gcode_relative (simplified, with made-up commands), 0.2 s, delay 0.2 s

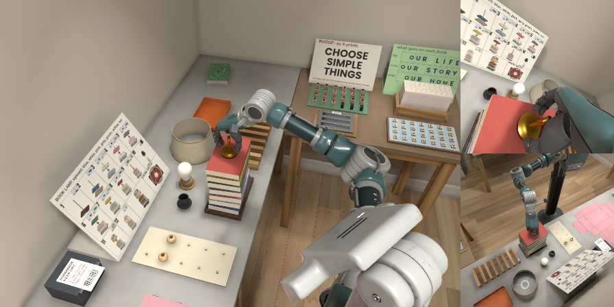R 568 -494 259, -1 0 -100, 100 -9 -1, 49, tips 15 15 125, 23 78 126, 7 79 126, -10 40 65, -22 39 60. Base. Camera 103 239 1054, 38 -61 -69, -85 -52 -1

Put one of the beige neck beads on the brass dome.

G91 G1 X2.6 Y17.3 Z20.4 A0.3 B0.7 C3.0 S42.3
M100 (thumb) 0.0 -4.3 0.9
M100 (index) 0.1 2.1 0.4
M100 (middle) 0.0 1.7 0.5
M100 (ring) 0.0 0.0 1.5
M100 (little) 0.3 -0.5 1.3
